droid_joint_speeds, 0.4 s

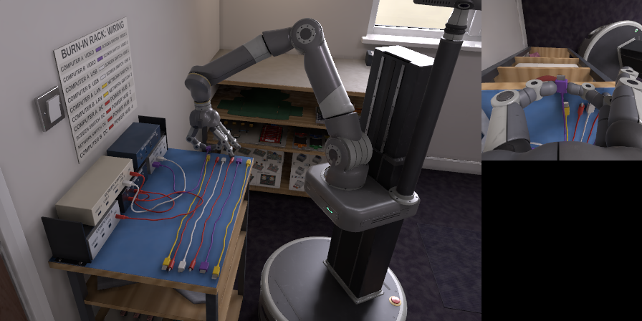R joints 83 33 48 100 -49 78 165, 409 -379 7, -9 6 -99, -84 53 11, 15, tips 0 -21 157, 30 108 170, 0 18 160, -30 96 175. Torso joints 534. Base. Camera 811 855 756, -34 -78 -52, -92 38 3

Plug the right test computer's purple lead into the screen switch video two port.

[0.00, 0.00, 0.00, 0.00, 0.00, 0.00, 0.00, 1.00, 0.000, 0.000, 0.000, 0.000, 0.000, 0.000, 0.000, 0.000, 0.000, 0.000, 0.000, 0.000, 0.000, 0.000, 0.000, 0.000]
